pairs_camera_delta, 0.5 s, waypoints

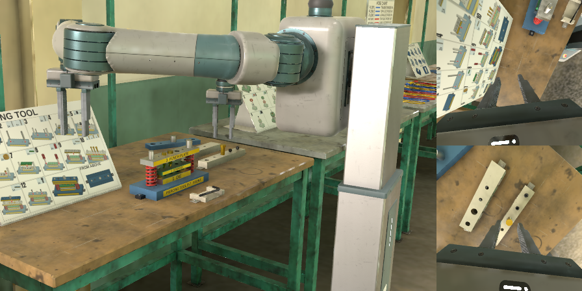R 19 -39 2115, -3 97 25, 98 7 -17, 46. L -386 -39 1539, -3 97 24, 98 7 -17, 49. Base. Camera 579, 3 -97 -24

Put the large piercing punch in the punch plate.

R: position x=-2 y=+31 z=+6 rotation rx=-0.1 ry=+0.0 rz=-0.2 | L: position x=+0 y=+0 z=+0 | base forward=+0 left=+0 turn_left=+0.0
